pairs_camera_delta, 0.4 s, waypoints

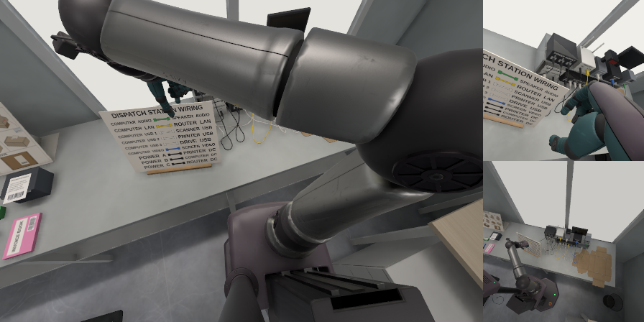R -173 -143 448, -1 56 83, 9 -82 56, 21, tips 15 22 125, 15 73 125, 7 43 74, -10 40 66, -22 39 60. Base. Head -6 61. Camera 749, 0 -49 -87

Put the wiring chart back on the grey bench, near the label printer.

done
